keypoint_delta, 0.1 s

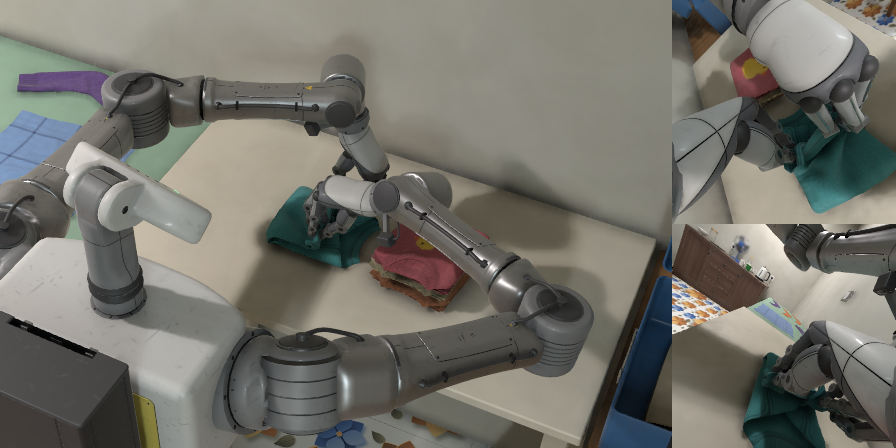R 2 1358 1396, -35 92 18, -82 -39 42, 0, tips 17 40 135, 26 55 136, 9 57 136, -11 52 131. L 48 1358 1487, -35 92 18, -82 -39 42, 0, tips 17 -40 135, 26 -54 136, 5 -54 134, -11 -51 132. Base. Camera 2219, 2 69 72, 100 -2 0

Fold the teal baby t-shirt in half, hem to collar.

R508510496497499502497499502t505540480i493477488m497487493r500500500 L508510495497498503497499504t506460480i494522489m501510495r500500500 B500500500
